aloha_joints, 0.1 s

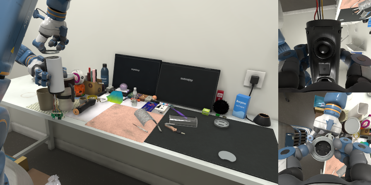R joints -29 29 2 86 2 61 24, 458 83 345, 3 41 -91, 99 9 7, 41, tips 0 -35 109, 15 25 107, -15 33 110. L joints 19 39 9 99 48 75 136, 460 74 235, -13 -96 -24, 99 -14 0, 51, tips 0 38 115, 16 -36 117, -15 -36 117. Torso joints 91. Camera -92 -522 473, 86 37 -36, 42 -91 5
[0.338, 0.688, 0.158, 1.727, 0.832, 1.301, 2.366, 0.45, 0.000, 0.038, 0.115, 0.016, -0.036, 0.117, -0.015, -0.036, 0.117, -0.506, 0.505, 0.033, 1.501, 0.028, 1.072, 0.414, 0.36, 0.000, -0.035, 0.109, 0.015, 0.025, 0.107, -0.015, 0.033, 0.110, 0.091]

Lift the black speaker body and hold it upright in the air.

[0.337, 0.688, 0.158, 1.726, 0.830, 1.302, 2.367, 0.32, 0.000, 0.011, 0.103, 0.015, -0.012, 0.107, -0.015, -0.011, 0.107, -0.509, 0.509, 0.034, 1.502, 0.028, 1.064, 0.417, 0.23, 0.000, -0.028, 0.106, 0.015, 0.026, 0.107, -0.015, 0.023, 0.105, 0.091]
